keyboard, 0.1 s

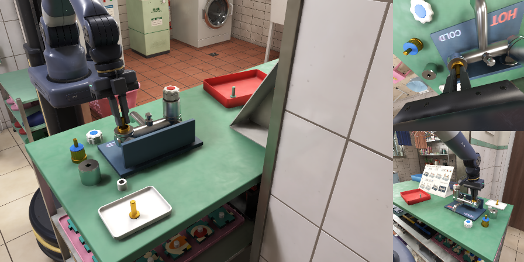R -190 434 736, 15 97 -20, 81 -1 58, 10. Base. Camera 552, 0 54 84, 100 -1 0

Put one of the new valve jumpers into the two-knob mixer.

> x10
